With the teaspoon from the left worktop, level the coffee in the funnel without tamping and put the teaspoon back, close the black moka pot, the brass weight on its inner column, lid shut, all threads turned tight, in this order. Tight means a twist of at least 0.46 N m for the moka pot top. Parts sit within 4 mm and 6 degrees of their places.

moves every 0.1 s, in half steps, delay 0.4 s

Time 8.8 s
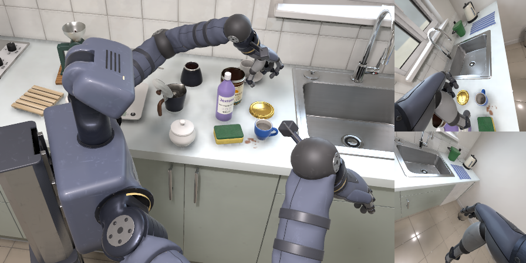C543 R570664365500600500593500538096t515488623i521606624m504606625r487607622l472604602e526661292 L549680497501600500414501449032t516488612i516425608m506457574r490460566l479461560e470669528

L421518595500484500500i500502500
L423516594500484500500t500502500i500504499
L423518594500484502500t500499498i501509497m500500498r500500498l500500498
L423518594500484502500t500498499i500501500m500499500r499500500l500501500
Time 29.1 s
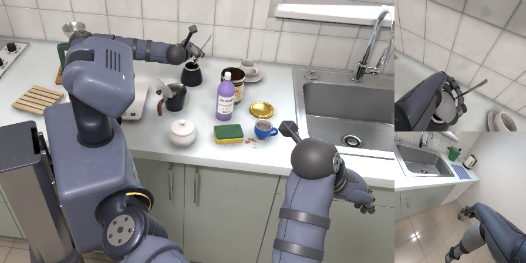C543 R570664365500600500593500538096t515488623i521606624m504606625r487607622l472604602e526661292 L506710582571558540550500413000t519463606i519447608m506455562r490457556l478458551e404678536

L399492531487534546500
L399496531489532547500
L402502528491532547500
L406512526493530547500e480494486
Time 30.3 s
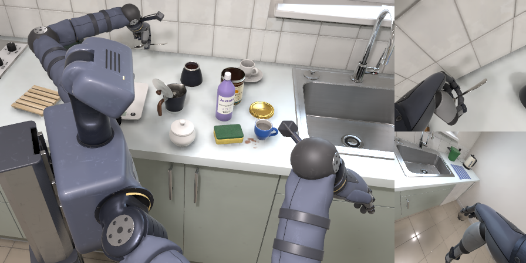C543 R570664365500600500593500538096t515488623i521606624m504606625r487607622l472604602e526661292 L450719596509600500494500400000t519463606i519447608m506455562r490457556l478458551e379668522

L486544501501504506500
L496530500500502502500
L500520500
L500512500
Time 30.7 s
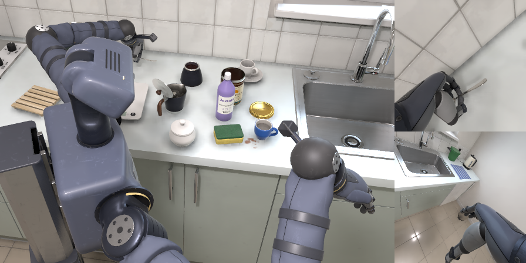C543 R570664365500600500593500538096t515488623i521606624m504606625r487607622l472604602e526661292 L440736598493600502483500401000t519463606i519447608m506455562r490457556l478458551e380667522

hold
hold
L500502500
hold
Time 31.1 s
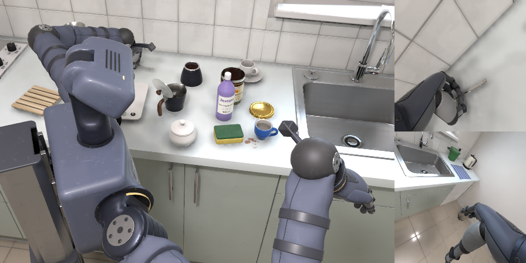C543 R570664365500600500593500538096t515488623i521606624m504606625r487607622l472604602e526661292 L439742598491600502482500402000t519463606i519447608m506455562r490457556l478458551e381668523

Lt500496498i501504498
Lt500499499i500501499
Lt500501500i500499500
Lt500502500i499498500
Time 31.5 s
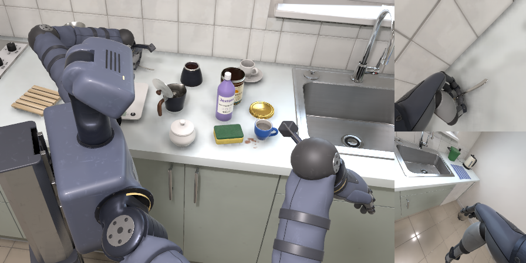C543 R570664365500600500593500538096t515488623i521606624m504606625r487607622l472604602e526661292 L439742598491600502482500402000t519463606i519447608m506455562r490457556l478458551e381668523

Lt500504501i499497500
Lt500504501i499496500
Lt499508501i499490500m500501505r500502503l500502503
Lt499505501m500502507r500501503
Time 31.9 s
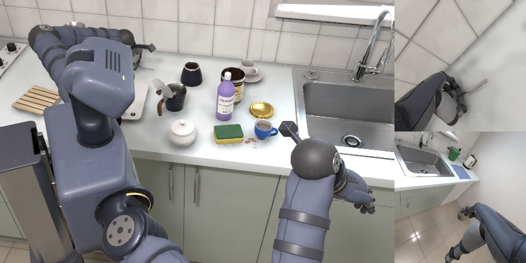C543 R570664365500600500593500538096t515488623i521606624m504606625r487607622l472604602e526661292 L439742598491600502482500402000t519464606i519446608m506455562r490457556l478458551e381668523

Lt499503500m500502507r500502507l501502506
Lm500500506r500500504l501500504
Lt500500499m500500505r500500504l501500502
Lr500500502l500500502
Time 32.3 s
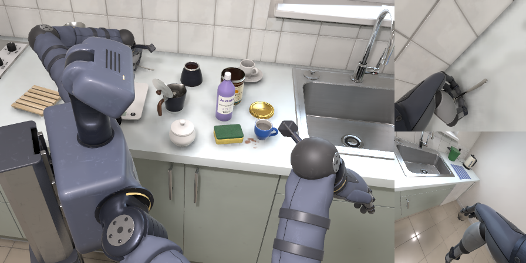C543 R570664365500600500593500538096t515488623i521606624m504606625r487607622l472604602e526661292 L439742598491600502482500402009t518470607i518438608m506455565r490458558l478459552e381668523

Lr500500502
Ll500500502
Lr500501501
L500498500r500501501
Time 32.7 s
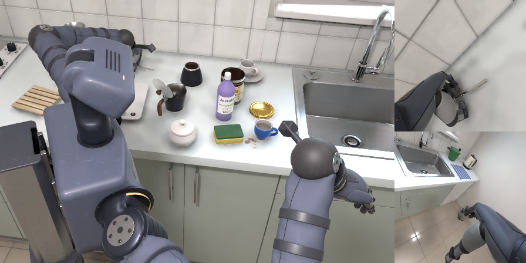C543 R570664365500600500593500538096t515488623i521606624m504606625r487607622l472604602e526661292 L439742598491600502482500402011t518471607i518435608m506457573r490459563l479460557e381668523

L500492500r500501501l500501501e496508498
L500484500
L498474500
L500464498l501500500
L500458498
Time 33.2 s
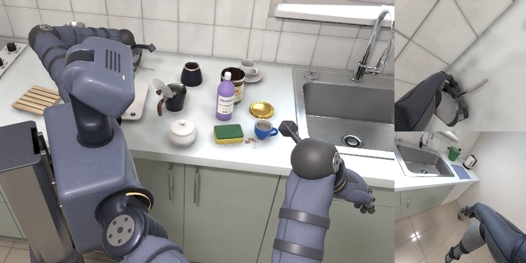C543 R570664365500600500593500538096t515488623i521606624m504606625r487607622l472604602e526661292 L439742598491600502482500402011t518471606i518435608m506457574r490460566l478461559e381668523

L500460500
L500468502
L500480500
L500490500
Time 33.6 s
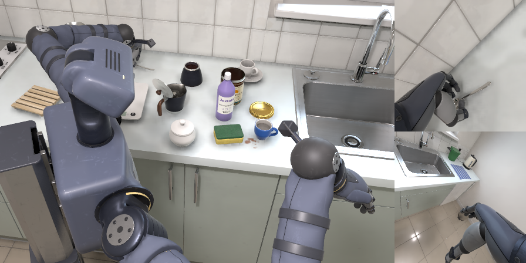C543 R570664365500600500593500538096t515488623i521606624m504606625r487607622l472604602e526661292 L439735598491600502482500402011t518471606i518434608m506457574r490460566l479461560e379668522

hold
hold
hold
Lt500501501i499499502m500500501
